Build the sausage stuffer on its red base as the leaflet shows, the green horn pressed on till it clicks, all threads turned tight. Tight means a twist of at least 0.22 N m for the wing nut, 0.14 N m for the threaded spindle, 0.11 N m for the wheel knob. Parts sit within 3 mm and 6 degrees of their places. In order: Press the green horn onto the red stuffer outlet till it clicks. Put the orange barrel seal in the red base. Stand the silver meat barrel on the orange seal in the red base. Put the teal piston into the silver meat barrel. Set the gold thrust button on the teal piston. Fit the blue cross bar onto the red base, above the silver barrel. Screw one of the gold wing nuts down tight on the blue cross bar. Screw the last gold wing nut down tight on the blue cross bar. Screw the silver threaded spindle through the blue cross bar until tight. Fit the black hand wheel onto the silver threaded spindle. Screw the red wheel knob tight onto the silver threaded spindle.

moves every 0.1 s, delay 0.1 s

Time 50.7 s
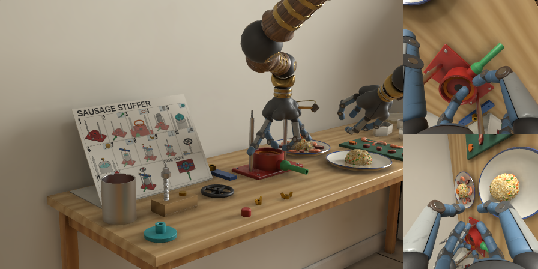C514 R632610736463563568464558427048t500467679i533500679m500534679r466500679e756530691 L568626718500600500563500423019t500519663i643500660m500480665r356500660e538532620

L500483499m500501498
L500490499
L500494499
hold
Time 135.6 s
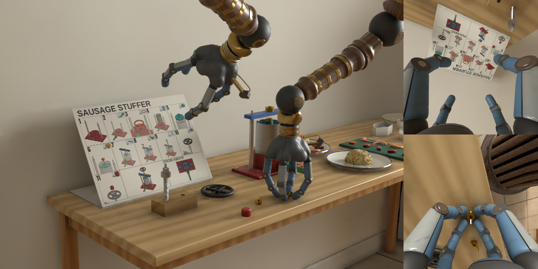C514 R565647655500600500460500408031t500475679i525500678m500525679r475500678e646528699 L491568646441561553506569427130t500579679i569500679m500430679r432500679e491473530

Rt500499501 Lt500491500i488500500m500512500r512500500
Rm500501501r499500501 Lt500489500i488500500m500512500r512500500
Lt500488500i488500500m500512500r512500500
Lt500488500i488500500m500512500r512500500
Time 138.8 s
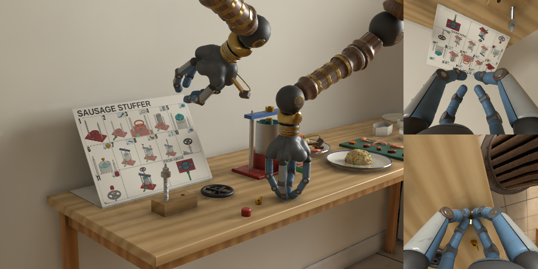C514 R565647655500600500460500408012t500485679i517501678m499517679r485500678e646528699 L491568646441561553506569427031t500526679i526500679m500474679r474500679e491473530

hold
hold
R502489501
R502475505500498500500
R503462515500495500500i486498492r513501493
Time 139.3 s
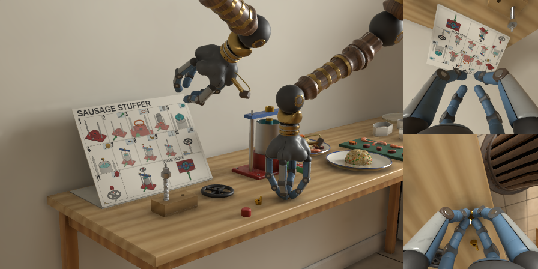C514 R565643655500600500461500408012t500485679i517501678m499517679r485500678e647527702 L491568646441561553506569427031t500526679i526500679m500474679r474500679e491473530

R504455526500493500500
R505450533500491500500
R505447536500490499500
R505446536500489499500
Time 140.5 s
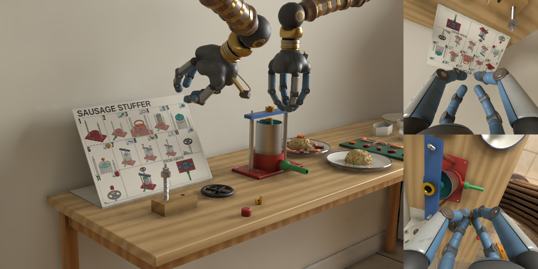C514 R571588707500600500528500404012t500485679i517500678m500517679r485500678e662481748 L491568647441561553506569427031t500526679i526500679m500474679r474500679e491473530

R508497558500467500500
R507499554500468500500
R506499549500471500500
R505499537501479500500
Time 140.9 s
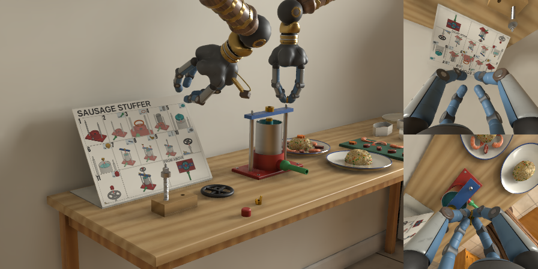C514 R574587732501600499570499428012t500485679i517500678m500517679r485500678e665468754 L492568647441561553506568427031t500526679i526500679m500474679r474500679e491473530

R504499522501487500500
R503499511500493500500
R501499505500496500500
R501500502
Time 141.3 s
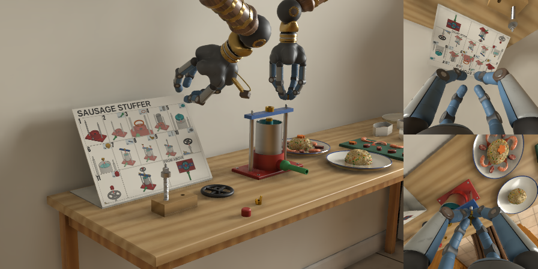C514 R576587742501600499582499442012t500485679i517500678m500517679r485500678e666465755 L492568647441561553506568427031t500526679i526500679m500474679r474500679e491473530

hold
hold
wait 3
R500498499
hold
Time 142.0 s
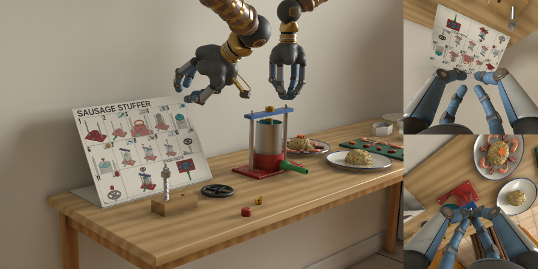C514 R576587742501600500582499443012t500485679i517500678m500517679r485500678e666465755 L492568647441561553506568427031t500526679i526500679m500474679r474500679e491473530

hold
hold
R500504499
R500507499
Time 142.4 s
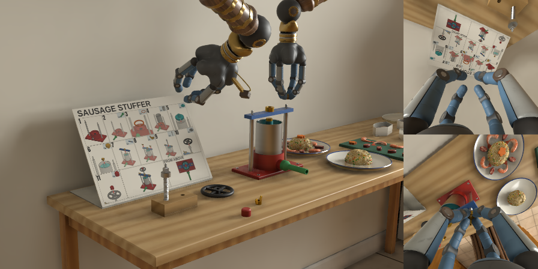C514 R575588742501600500582499443012t500485679i517500678m500517679r485500678e665466755 L492568647441561553506568427031t500526679i526500679m500474679r474500679e491473530

R500505499
R500502500
hold
hold
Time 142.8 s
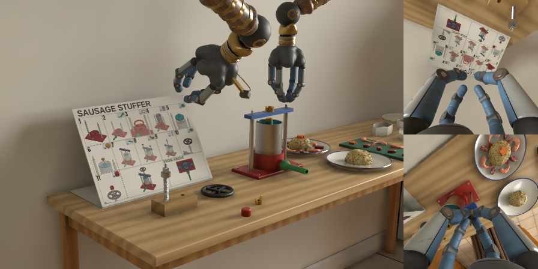C514 R575589742501600500582499443012t500485679i517500678m500517679r485500678e665467754 L492568647441561553506568427031t500526679i526500679m500474679r474500679e491473530

hold
R502503499499500499500
R502507499498500499500i485500491m502484491r512501493e492504498
R501508499
R501506500
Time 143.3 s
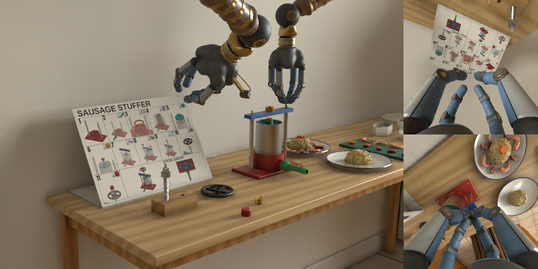C514 R575592742502600498582497443012t500485679i517501678m500517679r485500678e663468754 L492568647441561553506568427031t500526679i526500679m500474679r474500679e491473530

R501504499
hold
hold
hold
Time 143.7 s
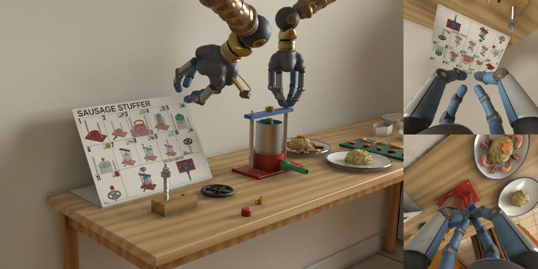C514 R576593742502600498582497443012t500485679i516501678m500517679r484500678e663469753 L492568647441561553506568427031t500526679i526500679m500474679r474500679e491473530

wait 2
R501499499500521500500
R501499500500542500500i486499492
R502499500500549500500e510517494
R502499500500549500500
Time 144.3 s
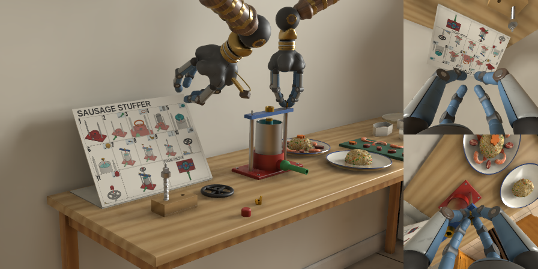C514 R575593742501600497553497415012t500485679i517499678m502517679r485502678e667474752 L492568647441561553506568427031t500526679i526500679m500474679r474500679e491473530

R502499499500549499500i486502492m498483491r512498494
R502499499500550499500
R503499499500550500500e510521490
R503499498501549500500t501511494i486503492
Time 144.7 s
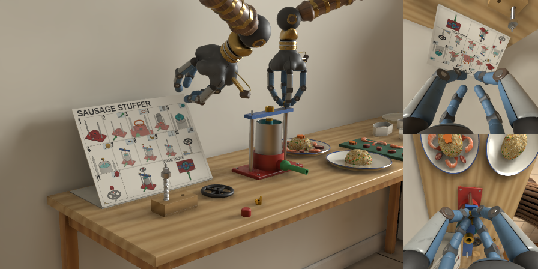C514 R576593742500600497481497402012t500485679i516499678m502517679r485501678e673483748 L492568647441561553506568427031t500526679i526500679m500474679r474500679e491473530

R503499498501549500500
R502499498500550500500
R502499498500550500500e507525484
R502499497500551499500t501511494i486503492m498483490r512497493
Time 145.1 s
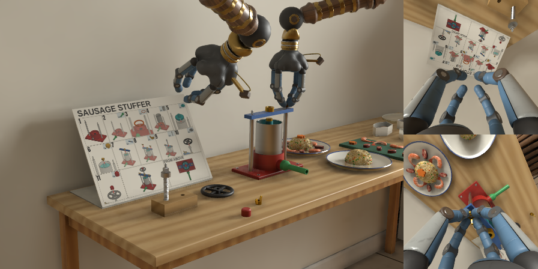C514 R576593742497600498418497442012t500485679i516500678m501517679r485501679e679494741 L492568647441561553506568427031t500526679i526500679m500474679r474500679e491473530

R502499497500552499500
R501499497500552500500e502527479
R501499497500552500500
R501499497500552499500
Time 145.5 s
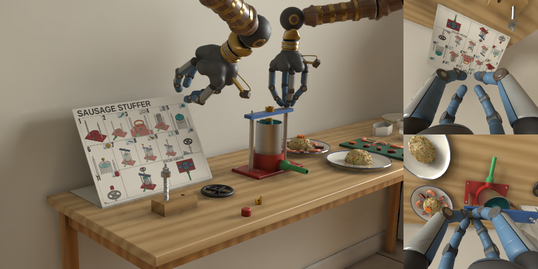C514 R576593742497600500402497517012t500485679i516500678m501517679r485500678e681506731 L492568647441561553506568427031t500526679i526500679m500474679r474500679e491473530

R501499497501552499500e495527475
R500499497501552500500
R500499498501552500500t501510494i487502493m497482490e491525473
R500499498500552500500
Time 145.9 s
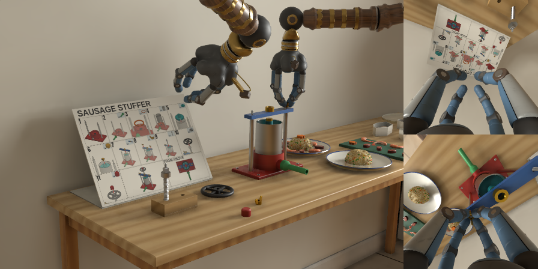C514 R576593742499600502443498582012t500485679i516501678m501517680r485500678e679518719 L492568647441561553506568427031t500526679i526500679m500474679r474500679e491473530

R500499498500552500500
R500499498501552499500t501510494r511500494e485520473
R500499498501552499500
R500499499501552500500e483515475
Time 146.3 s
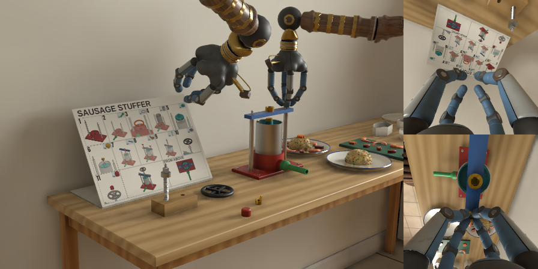C514 R576593742501600502519498598012t500486679i516501678m501517680r485500678e674527706 L492568647441561553506568427031t500526679i526500679m500474679r474500679e491473530

R500499499501551500500
R500499499501551500500e483511479
R500499499500540500500
R501500499500519500500t501510494m497482489r511501494
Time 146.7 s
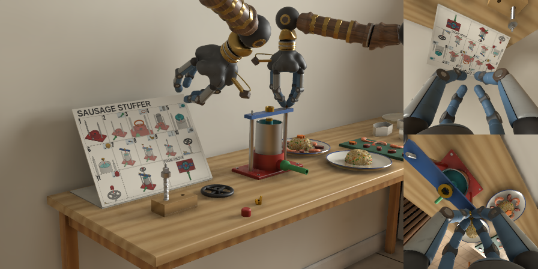C514 R575593742502600501582498557012t500486678i516501678m501517680r485500678e668533696 L492568646441561553506568427031t500526679i526500679m500474679r474500679e491473530

hold
hold
Rt501508496i491501495m497486492r508501496
Rt500503499i497500499m499495498r503500499
Rt500499500i501500500m500501500r499500500
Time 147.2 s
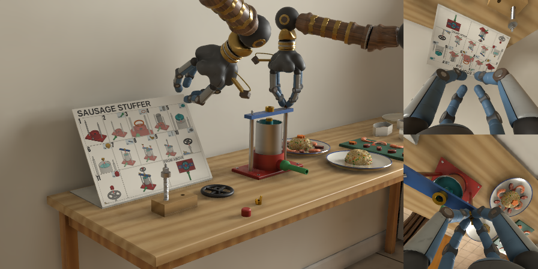C514 R575593742502600500587498550014t500485679i517501678m501518680r484500679e668533696 L492568646441561553506569427031t500526679i526500679m500474679r474500679e491473530

Rt500499500i501500500m500501500r499500500
Rt500498499i501500499m500502499r498500499
Rt500498499i502500499r498500499
Rr498500500
R501499499t500499500m499501500
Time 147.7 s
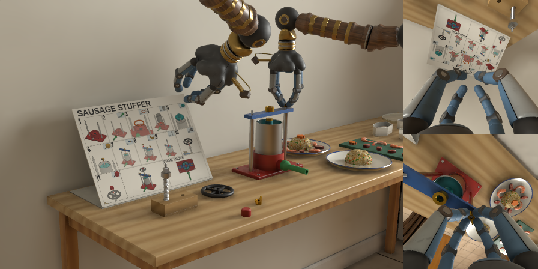C514 R575593742503600500587498550018t500482678i519501677m501520679r482500678e668533696 L491568646441561553506569427031t500526679i526500679m500474679r474500679e491473530

R501497499
R502486500500501501500i499500500
R503476501499497502500i498500500
R502481501499479502500e506492517
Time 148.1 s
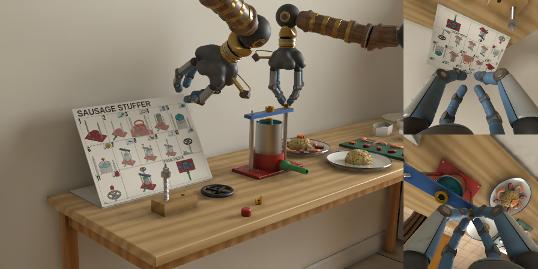C514 R576588742501600500586499551020t500482678i519501677m500521679r482500678e668533696 L491568646441561553506569427031t500526679i526500679m500474679r474500679e491473530

R501492500499460501500t500499501i500500501m500499500e510487526
R502499500500451500500i501499501r499500500e510484529
R502500501500449500500
R501499501499450500500t500499500r499500501e509481531
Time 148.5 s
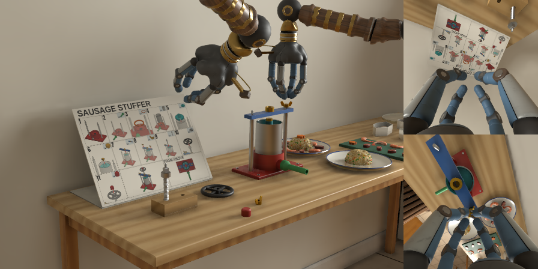C514 R576586742500600500534499594020t500481679i519500678m500520679r481500678e674527707 L491568647441561553506569427031t500526679i526500679m500474679r474500679e491473530

R501499500499450500500
R502499500499450500500e507477531
R501499500499450501500i501500501
R501499500499450501500e504474530
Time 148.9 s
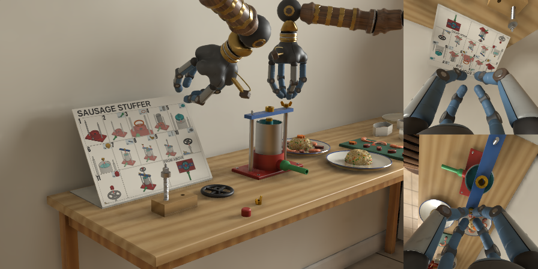C514 R576586742500600500459500591021t500480679i519500678m500520679r480500679e678518719 L491568647441561553506569427031t500526679i526500679m500474679r474500679e491473530

R501499499499450500500
R501499500499450500500
R501499500499450500500e498473526
R501499500499450500500
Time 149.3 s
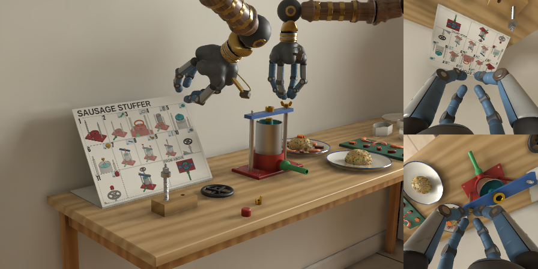C514 R576587742501600500407501537021t500480679i520500679m500520679r480500679e679506731 L492568647441561553506569427031t500526679i526500679m500474679r474500679e491473530

R501498499499449501500
R501499499499449501500e495472521
R501499500500450500500
R501499500500450500500
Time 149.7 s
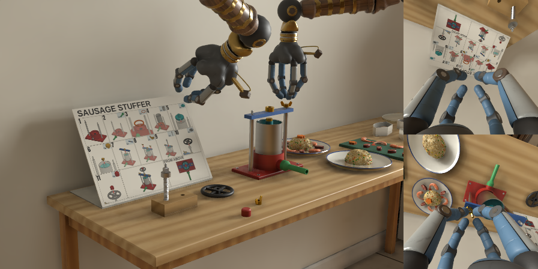C514 R576586742501600500408501462021t500480679i520500679m500520679r481500679e678494741 L492568647441561553506569427031t500526679i526500679m500474679r474500679e491473530

R501499499499450500500
R501498499499450500500e490474516
R501498499500450501500
R501499500500450501500
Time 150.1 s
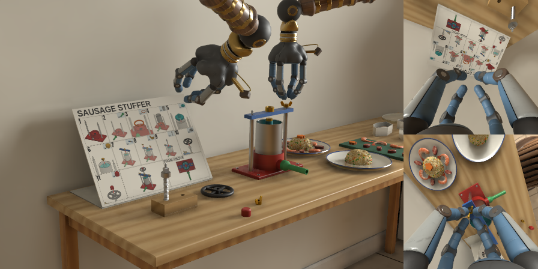C514 R576586742500600500460500408021t500480679i520500679m500520679r481500679e675483747 L492568647441561553506568427031t500526679i526500679m500474679r474500679e491473530

R501499500500450500500
R501499499499450500500e486476511
R501501499499453500500
R500509499500471500500
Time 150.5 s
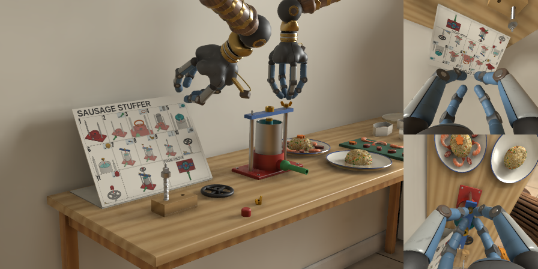C514 R576587742501600500533499406021t500480679i520500679m500520679r481500679e670473752 L492568647441561553506568427031t500526679i526500679m500474679r474500679e491473530

R501517499500494500500
R502514499500520500500
R501507499500541501500
R501503499501549501500e508524489
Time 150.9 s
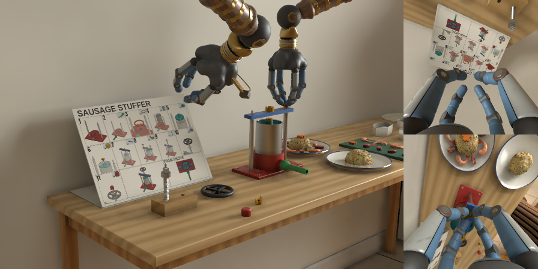C514 R576592742500600499511499401021t500480679i520499679m500520679r480501679e671480749 L491568647441561553506568427031t500526679i526500679m500474679r474500679e491473530

R501501499501551500500
R501499499500552500500i499502499r500499499
R501500499500552500500
R501500499500553499500r500498499e503524484
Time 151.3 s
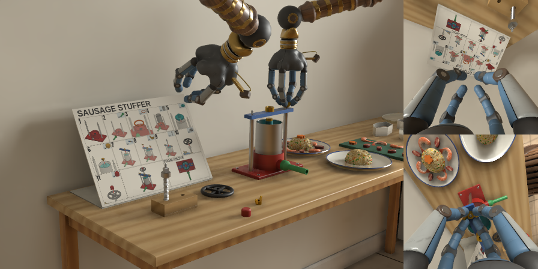C514 R576593742500600499437499422021t500480679i520499679m500520679r480501679e676491743 L492568647441561553506568427031t500526679i526500679m500474679r474500679e491473530

R501499499500553499500
R500499499501553500500
R501500499501553500500r501498500
R501499499501553500500e500526479
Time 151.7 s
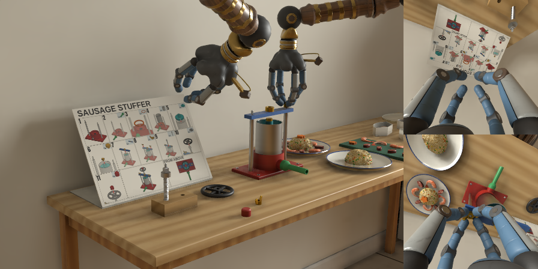C514 R576593742500600499400500492021t500480679i520500679m500520679r479501679e679503734 L492568647441561553506568427031t500526679i526500679m500474679r474500679e491473530

R501499499501553499500
R501500499500553499500r502498500
R501500499500552500500r502497499e496526474
R501500499501552500500
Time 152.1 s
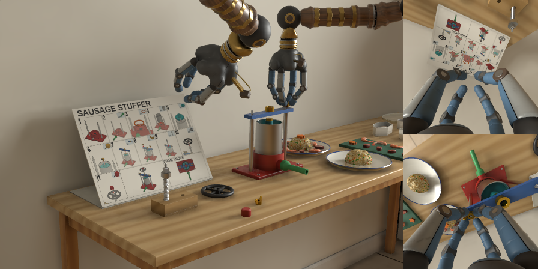C514 R576593742500600499425501566021t500480679i520500679m500520679r480501679e678514723 L491568647441561553506568427031t500526679i526500679m500474679r474500679e491473530

R501500499501553500500e492524473
R501500499501553500500
R501499499501553499500e488521472
R500499499501553499500
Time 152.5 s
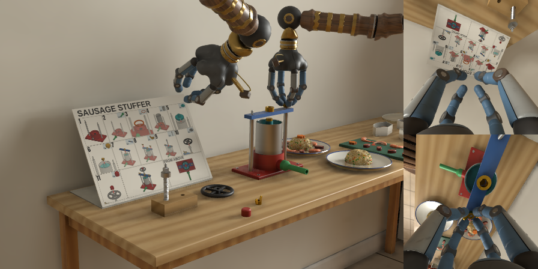C514 R576593742500600499497501600021t500480679i520500679m500520679r481500679e675525710 L492568647441561553506568427031t500526679i526500679m500474679r474500679e491473530

R500500499501553500500i499500500e486517473
R501500499501553500500
R500499499501552500500e486513476
R500500499501552499500r501499500
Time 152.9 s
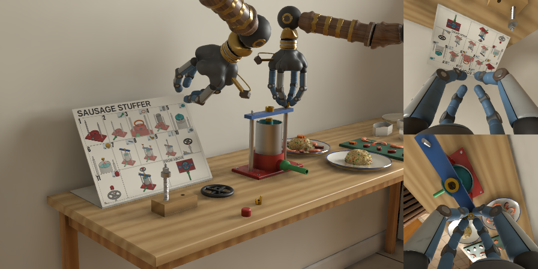C514 R576593742500600499570501571021t500480679i520499679m500520679r480499679e670532698 L492568646441561553506568427031t500526679i526500679m500474679r474500679e491473530

R500500499501553499500e486508481
R501500499501553500500
R501499499501551500500e489506485
R501499499501534500500i499502500
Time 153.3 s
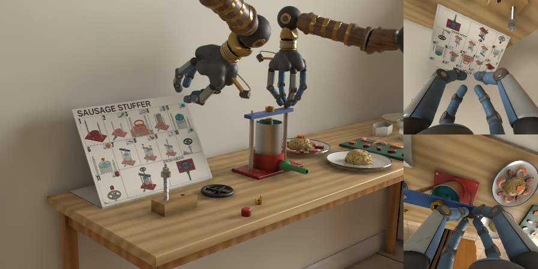C514 R576593742500600499600500500021t500480679i520499679m500520679r481499679e665536689 L491568646441561553506569427031t500526679i526500679m500474679r474500679e491473530

R501500500501513500500
Ri498502499
hold
R501499499500500500500
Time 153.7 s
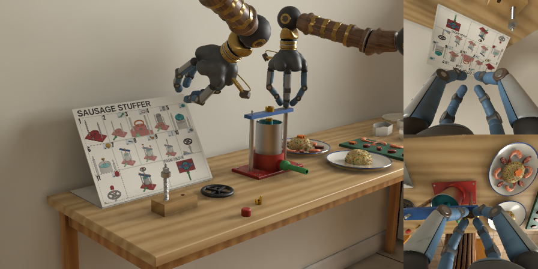C514 R576593742500600500599500488021t500480679i520500679m500520679r481499679e664537687 L491568646441561553506569427031t500526679i526500679m500474679r474500679e491473530

Ri499502499r500499500
R501495500r500501500
R501485500r500501500
R501479499500491500500
R501486499500471500500e505493517
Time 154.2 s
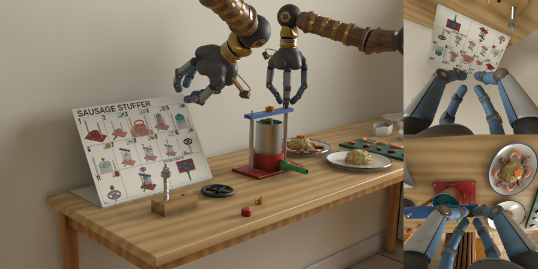C514 R576589742500600500599500489021t500480679i519501678m500520679r480500679e664536689 L491568646441561553506569427031t500526679i526500679m500474679r474500679e491473530

R502495500500454500500i500499500e509491523
R502500501499448500500e511490524
R502500501499448500500
R502499501499448500500e511486527
